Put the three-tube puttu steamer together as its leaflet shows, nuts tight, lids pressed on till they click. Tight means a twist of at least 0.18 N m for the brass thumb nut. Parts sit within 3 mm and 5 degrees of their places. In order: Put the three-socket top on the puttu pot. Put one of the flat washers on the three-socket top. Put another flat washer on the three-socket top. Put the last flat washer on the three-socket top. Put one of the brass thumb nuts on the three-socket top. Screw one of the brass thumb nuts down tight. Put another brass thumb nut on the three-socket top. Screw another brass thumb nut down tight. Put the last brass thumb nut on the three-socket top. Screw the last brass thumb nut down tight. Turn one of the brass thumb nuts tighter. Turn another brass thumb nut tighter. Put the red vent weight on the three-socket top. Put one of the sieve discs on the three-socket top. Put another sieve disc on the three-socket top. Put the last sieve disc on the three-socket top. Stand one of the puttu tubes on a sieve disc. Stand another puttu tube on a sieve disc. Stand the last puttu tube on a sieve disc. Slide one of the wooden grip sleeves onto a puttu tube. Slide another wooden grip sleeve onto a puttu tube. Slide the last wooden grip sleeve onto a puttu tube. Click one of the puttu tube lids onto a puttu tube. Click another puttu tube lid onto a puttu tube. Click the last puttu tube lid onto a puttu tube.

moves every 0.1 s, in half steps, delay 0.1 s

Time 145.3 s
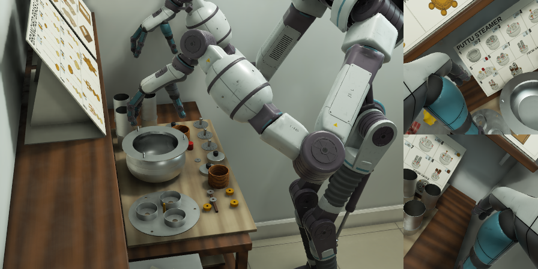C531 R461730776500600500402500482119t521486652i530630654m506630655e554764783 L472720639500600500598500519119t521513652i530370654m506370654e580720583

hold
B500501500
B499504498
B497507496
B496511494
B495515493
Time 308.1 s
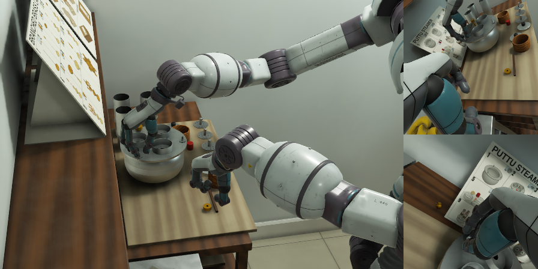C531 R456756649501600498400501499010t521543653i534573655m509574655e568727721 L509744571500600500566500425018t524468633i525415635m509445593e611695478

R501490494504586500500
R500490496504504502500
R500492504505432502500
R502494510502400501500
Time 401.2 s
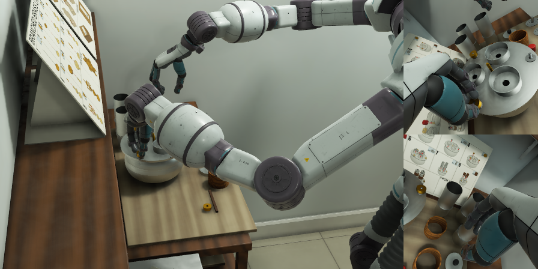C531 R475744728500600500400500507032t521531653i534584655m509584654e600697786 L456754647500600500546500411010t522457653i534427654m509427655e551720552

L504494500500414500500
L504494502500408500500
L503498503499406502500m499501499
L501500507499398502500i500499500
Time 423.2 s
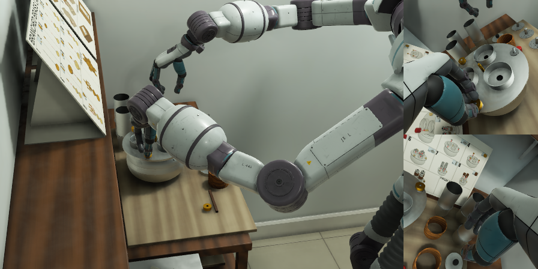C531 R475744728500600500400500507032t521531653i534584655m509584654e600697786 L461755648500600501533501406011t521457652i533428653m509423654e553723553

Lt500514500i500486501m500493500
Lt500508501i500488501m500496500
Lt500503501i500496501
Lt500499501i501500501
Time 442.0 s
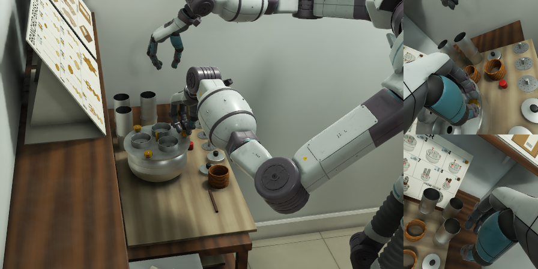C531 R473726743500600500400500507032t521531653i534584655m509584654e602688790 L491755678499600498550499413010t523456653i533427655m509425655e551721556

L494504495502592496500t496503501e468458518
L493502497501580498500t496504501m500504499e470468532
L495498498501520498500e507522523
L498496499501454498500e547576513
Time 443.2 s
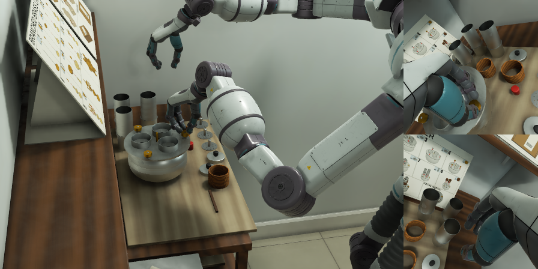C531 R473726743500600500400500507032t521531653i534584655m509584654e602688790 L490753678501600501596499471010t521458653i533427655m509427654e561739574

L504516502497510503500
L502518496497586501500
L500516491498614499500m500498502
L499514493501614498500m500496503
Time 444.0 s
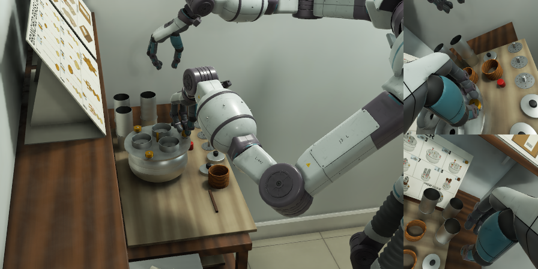C531 R473726743500600500400500507032t521531653i534584655m509584654e602688790 L490754678499600498541499409007t522457653i534427654m508432651e554727560

L496504498502592496500e462452526
L496502498502544496500t500495499m501497502e474464508
L498498499502476496500
L503498499501426498500t500499500i499500500
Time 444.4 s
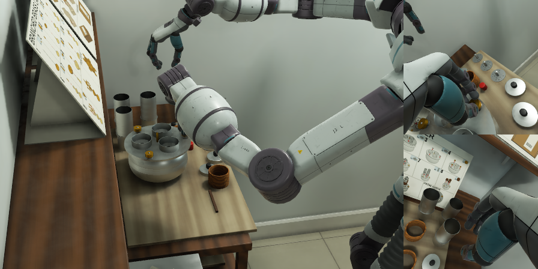C531 R472726743500600500400500507032t521531653i534584655m509584654e602688790 L490754678499600500499500400002t522453652i534430654m509430652e550721560

L503496497500410500500t500502500m500498501
L503498499500406500500t500506502i500496501m500497502
L504500502502406501500
L504502506501402503500t500503501i501498500
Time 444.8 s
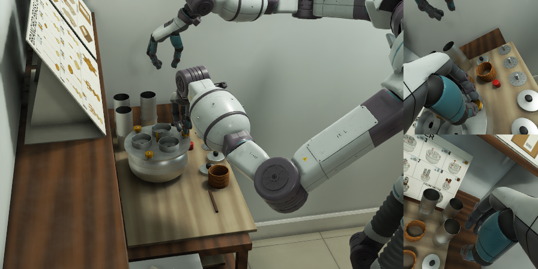C531 R473726742500600500400500507032t521531653i534584655m509584654e602688790 L490753677501600500557499418008t522456653i533428655m509427654e555727558

L502502505499396502500
L502504505497386501500
L502508505497380503500
L502510505497442503500e505518555
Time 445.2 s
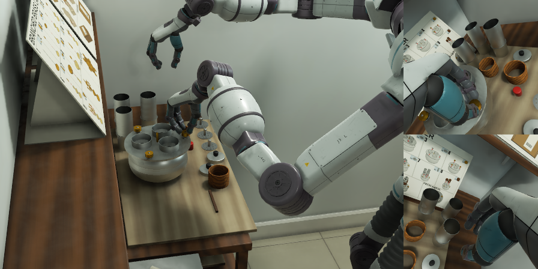C531 R473726742500600500400500507032t521531653i534584655m509584654e602688790 L490754678502600501597498478010t521457653i534427654m509427655e559737573

L501512503497538503500e495486463
L497512492497600503500e486464406
L498510490500612500500m500501500e486458406
L497512492503608499500
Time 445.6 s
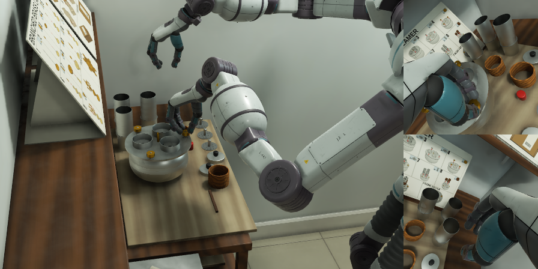C531 R473726743500600500400500507032t521531653i534584655m509584654e602688790 L491755679500600499589500455011t523457653i534426654m509426655e556731563

L494510495503600499500t498500500
L494510495503594497500t497500500i499502500
L494508495502592496500i499503500m500501499
L494506495502592496500t497500500
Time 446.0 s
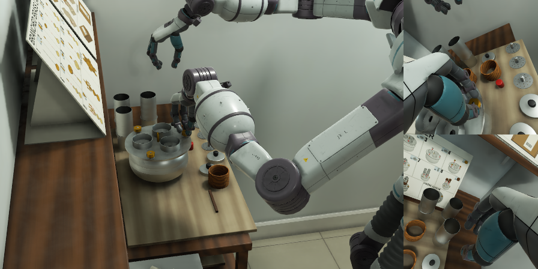C531 R473726743500600500400500507032t521531653i534584655m509584654e602688790 L491755678499600499540499408011t523457653i534425655m509426655e551722557

L493502497501590498500t497500500m500502499e464458530
L495500498501542498500i499504499e485484518
L497496497501474498500i499505499
L502496496501424498500t501500500i499505498
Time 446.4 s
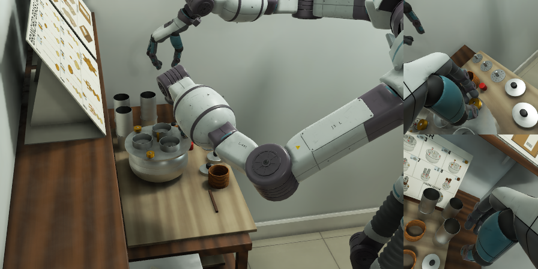C531 R472726743500600500400500507032t521531653i534584655m509584654e601688790 L490754678500600500499500400011t520457653i534425655m509427654e548719559

L502494495500408500500m500499500
L503496499499408502500i499503499
L503500503499406502500t501500500
L502500505499402502500
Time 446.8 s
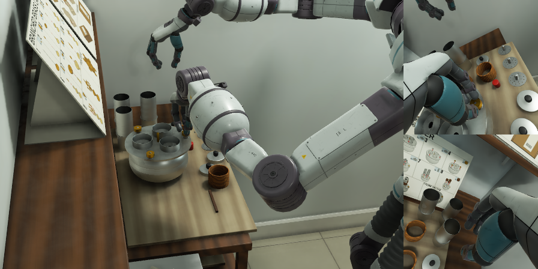C531 R473726742500600500400500507032t521531653i534584655m509584654e602688790 L490753677501600499557499418010t521457653i533428654m509426654e553724556

L502500505499396502500i500501499
L503502503498386504500i500499500
L502508505498380504500i501497501
L504508506497408503500
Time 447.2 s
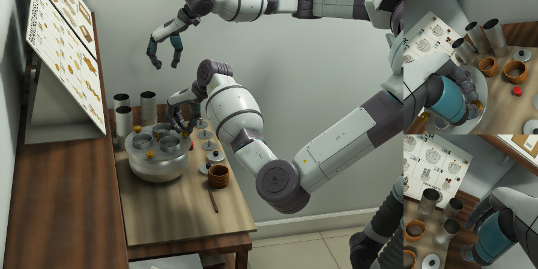C531 R473726742500600500400500507032t521531653i534584655m509584654e601688790 L491754678502600501598499478009t521457653i533429654m509426654e557734571

L502504505497454503500
hold
hold
hold
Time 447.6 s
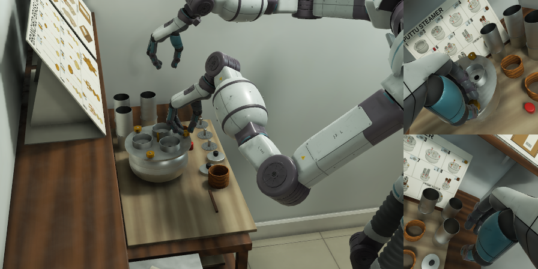C531 R473726743500600500400500507032t521531653i534584655m509584654e602688790 L491754679500600501600500508010t521458653i534427655m509426654e557736578

L503508499498550499500
L503514499498598499500e495474401
L503512493500618500500m500501500e491460386
L502512492503612499500e488456406
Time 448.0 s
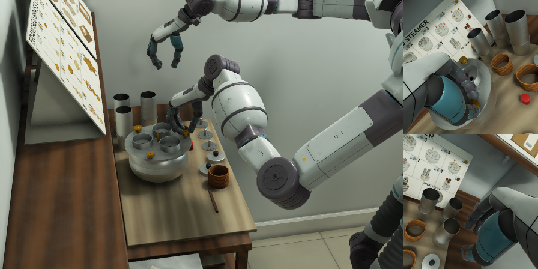C531 R473726743500600500400500507032t521531653i534584655m509584654e602688790 L491755679500600498594499467011t522458653i534427655m509426654e556730564

L499512493503606497500m500502500
L495512496503598497500t499500500
L495512496503594497500m500503500
L495510496502592496500t498500500
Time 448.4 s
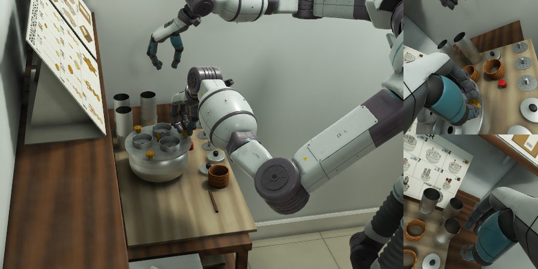C531 R473726743500600500400500507032t521531653i534584655m509584654e602688790 L491755678499600499550499413011t523457653i534426655m509426654e551721555

L494506495502592496500e468458518
L495504498502580496500i499502499e472468531
L496500498501520498500t497500500e509524524
L499498497501454498500m500503499e547578513
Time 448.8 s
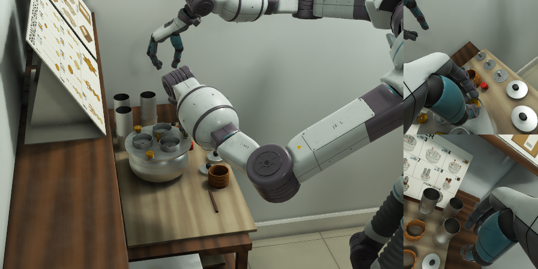C531 R473726743500600500400500507032t521531653i534584655m509584654e602688790 L491754678499600500495500400011t522457653i534426655m509426655e548717560

L504498495501414498500m500501500e556584497
L503496497500404500500
L503496499499402502500m500502499
L503500503499400502500t501500500
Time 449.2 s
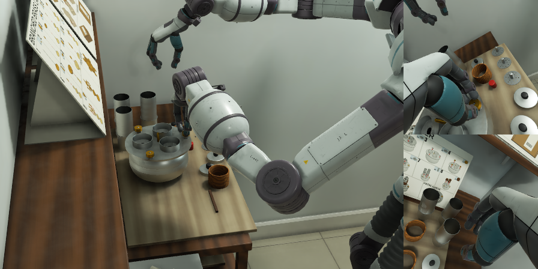C531 R473726742500600500400500507032t521531653i534584655m509584654e602688790 L491754677501600500549499413009t520457653i533428654m509427655e557730559

L504502506499394502500i500499501
L504502506499388502500t501500500
L504506506497380503500t501500500m500501499
L505510504497410503500
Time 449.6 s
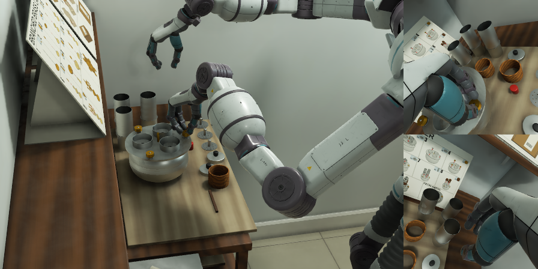C531 R473726743500600500400500507032t521531653i534584655m509584654e601688790 L491754678501600501595499469010t521457653i533427655m509427655e562740573

L503512503497498503500
L500514500497580501500e488476424
L497512492497614501500t501500500i501500499
L498512490501614498500
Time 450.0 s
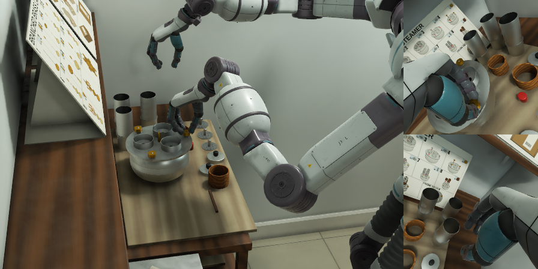C531 R473726743500600500400500507032t521531653i534584655m509584654e602688790 L492755679500600499592500461011t522458653i533426655m509426654e560736567

L496510494503606499500i500502499
L495508496503600497500
L495508496502596496500t498499500i499505499
L495504496502596496500t498498500
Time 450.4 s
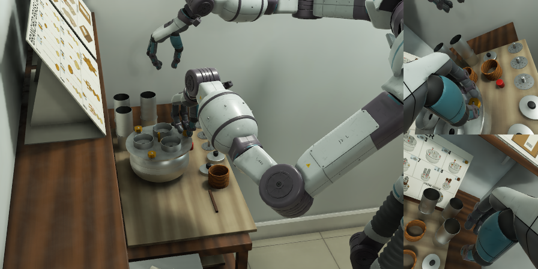C531 R473726743500600500400500507032t521531653i534584655m509584654e602688790 L491755678499600499543499410013t523459653i535424655m509427654e554727559

L495502496501596498500m500501500
L495498496503550499500i499506499e475464511
L496496498501480498500t499497499i498506499
L499494497501428498500m500500501
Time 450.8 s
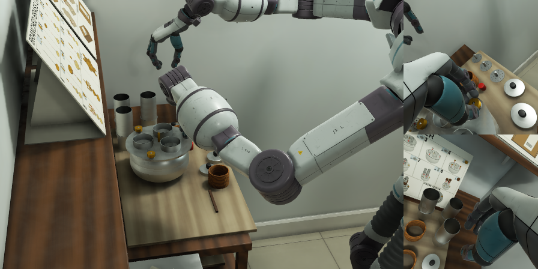C531 R472726743500600500400500507032t521531653i534584655m509584654e602688790 L491755678499600500498500400012t521459654i535425655m509428654e550721560

L503496497500410500500t499497499m500499500
L503498499500408500500t500499500i499503499m500499500
L502500501499406502500t501501500
L501500503499402502500i500501500
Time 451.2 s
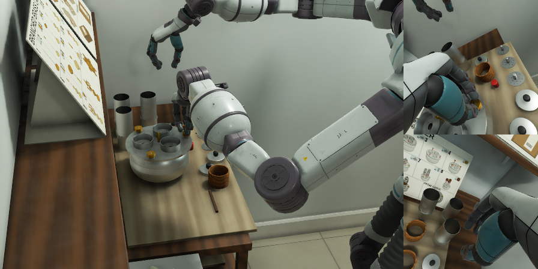C531 R473726742500600500400500507032t521531653i534584655m509584654e602688790 L491754678501600499555499417008t521456653i533429654m509426654e555727557

L503500503499396502500
L502502505499388502500i500499500
L504508506498380504500i501498500
L502510505497434503500i501497500
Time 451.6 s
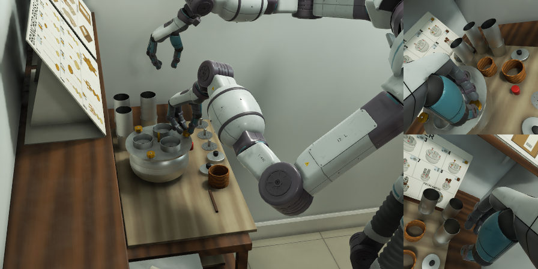C531 R473726742500600500400500507032t521531653i534584655m509584654e602688790 L491754678502600501597498476009t521457653i533430654m509426654e559736572

L501512503497528503500e495492473
L498512495497594503500i500498501e484466409
L498512490499612502500e485458403
L495512491503608499500
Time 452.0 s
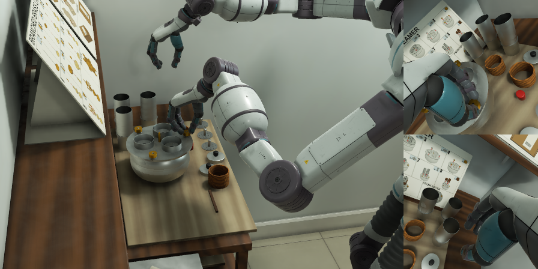C531 R473726743500600500400500507032t521531653i534584655m509584654e602688790 L492755679500600499590500457011t523457653i534426655m509426655e557731563

L494510493503602499500t498501501m500501500
L494512495501596498500t497501501i500502499
L492510494501592498500
L492506494502592496500i499503499
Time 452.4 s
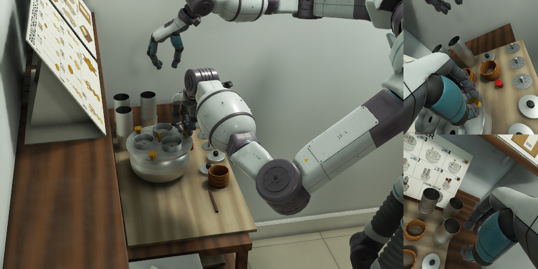C531 R473726743500600500400500507032t521531653i534584655m509584654e602688790 L492755679499600499541499409011t523457653i534425655m509426655e552722556

L492504494502592496500t497501500m500502499e465456528
L495500496502548496500i499505499e482482520
L497496497501480498500i499506499m500502500
L502496496500428500500t500499500m500500501
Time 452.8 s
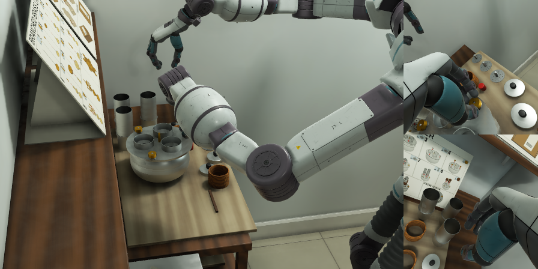C531 R472726743500600500400500507032t521531653i534584655m509584654e601688790 L491755678500600500498500400011t520458654i534425655m509428654e548719559

L502494496499410502500t501499500i499505499
L503498499500406500500t502499500m500499500
L503502503500406500500
L502500505499402502500
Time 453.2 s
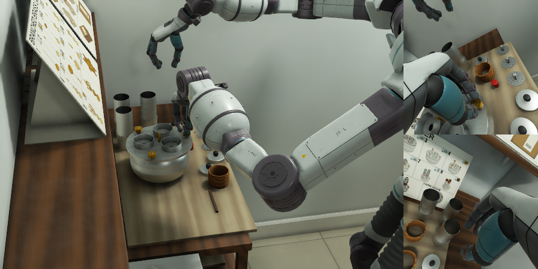C531 R473726742500600500400500507032t521531653i534584655m509584654e602688790 L491754677501600500556499417009t521457654i533429654m509427655e553724556

L502500505498396504500i500500499
L502502505498388504500i500498500
L504508506498380504500i500497501
L504508506498404504500
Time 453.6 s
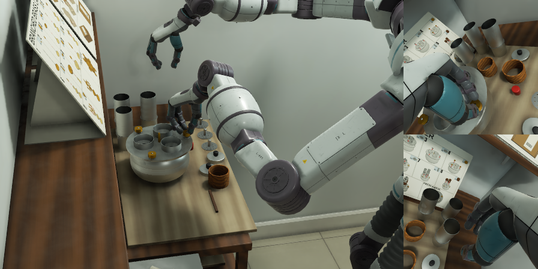C531 R473726742500600500400500507032t521531653i534584655m509584654e601688790 L491754678501600501597499476009t521457654i533429654m509427655e557734570

L502506505497448503500
L499506502t502501500
hold
Lt503501500
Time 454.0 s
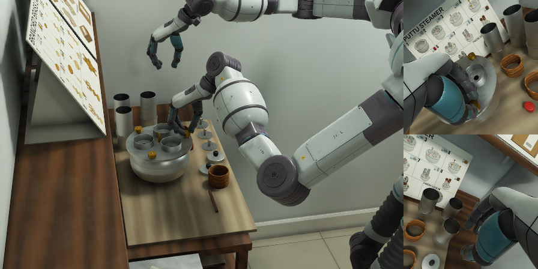C531 R473726743500600500400500507032t521531653i534584655m509584654e602688790 L491755679500600501600500509010t520457653i533427655m509427655e557736577

L500506500500512500500
L503510499500556500500e497486439
L503514497500598500500i501500500e494472398
L503512493500614500500e492460393
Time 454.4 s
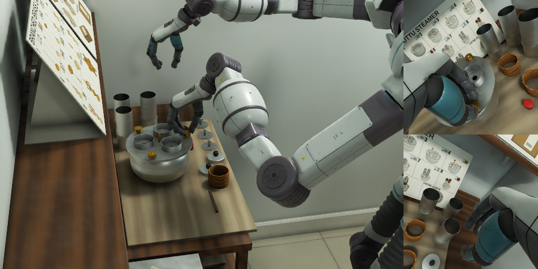C531 R473726743500600500400500507032t521531653i534584655m509584654e602688790 L492755679500600499599500485010t522457653i533427655m509426655e556732568

L502512492503612499500
L498510495503604497500
L497510497503598497500i499502499
L497508497502594496500
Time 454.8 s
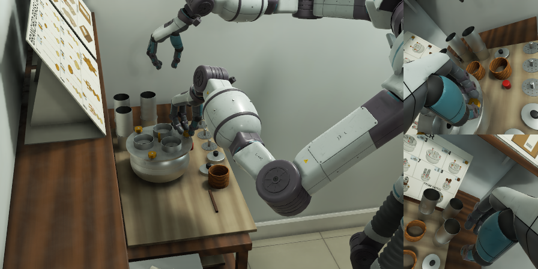C531 R473726742500600500400500507032t521531653i534584655m509584654e602688790 L492755678499600499562499422012t523458653i535425655m509426655e553723555

L497506497502592496500t499499500m500502499
L497504497502592496500t498499500i499503499e467456520
L497500497503576497500
L498496499501514498500t498498500i499504499e510528522
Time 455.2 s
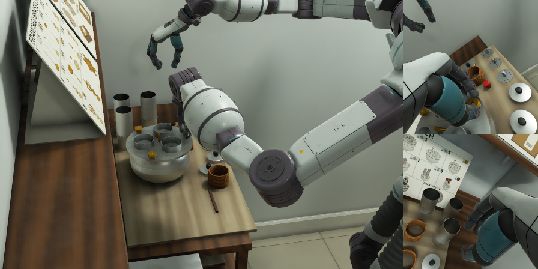C531 R473726743500600500400500507032t521531653i534584655m509584654e602688790 L492755678499600499503499400013t522459653i534425655m509426654e547715558

L501494498501448498500e549582514
L503496497500412500500t499497500i499504499m500501500
L503494497499404502500m500500501e542554495
L502498501499404502500t501499500m500501500
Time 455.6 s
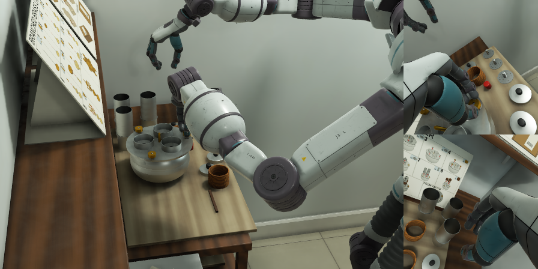C531 R473726743500600500400500507032t521531653i534584655m509584654e602688790 L492754678500600500536500407009t520457654i533428654m509426655e555728558

L505504504500400500500t501501500i500499501
L503502503499392502500i501497501
L503504503497386501500
L502506505497378503500
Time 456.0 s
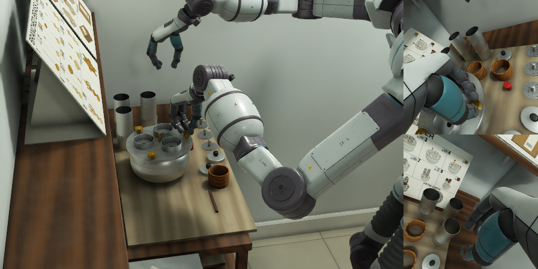C531 R473726743500600500400500507032t521531653i534584655m509584654e601688790 L492754678501600501588499453010t521457654i533428654m509427655e561738568

L502510505497418503500
L502512505497508503500e500498491
L499514497497586503500e487472417
L497514492499616502500e480458399
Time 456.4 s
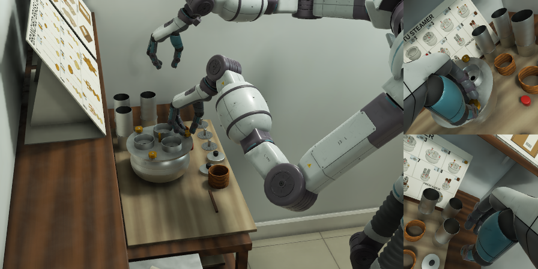C531 R473726743500600500400500507032t521531653i534584655m509584654e602688790 L492755679500600500598500479011t521458654i534426655m509426655e561738570

L497512492501614498500t500499499
L496512494502606496500
L497510497502600496500t500498499i499504499
L495506496503596497500i498505499
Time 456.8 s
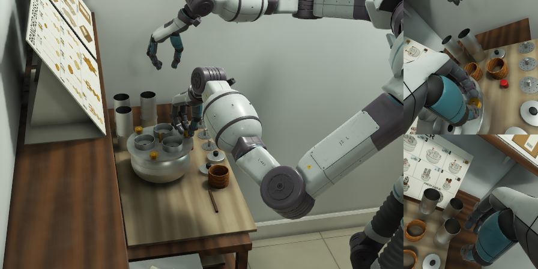C531 R473726742500600500400500507032t521531653i534584655m509584654e602688790 L492756678499600499556499417013t522459653i535423655m509427654e556729558

L495502496503596497500t499497500i498506499
L495500496501594498500i498507499
L496496498501544498500t499496499i499508498e490494526
L498494499501472498500i499509497
